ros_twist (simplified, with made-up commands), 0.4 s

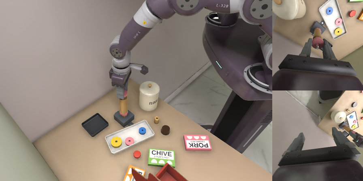R 333 -246 406, 0 0 -100, 0 100 0, 94. L 501 28 196, 0 0 -100, 35 93 0, 39. Base. Camera 488 588 783, -5 -69 -72, -100 6 1

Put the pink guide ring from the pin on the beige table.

right_twist: {linear: {x: 0.000, y: 0.000, z: 0.000}, angular: {x: 0.00, y: 0.00, z: 0.00}}
right_gripper: {position: 0.094}
left_twist: {linear: {x: -0.025, y: 0.004, z: 0.103}, angular: {x: 0.01, y: 0.01, z: -0.02}}
left_gripper: {position: 0.033}
cmd_vel: {linear: {x: 0.000, y: 0.000}, angular: {z: 0.000}}
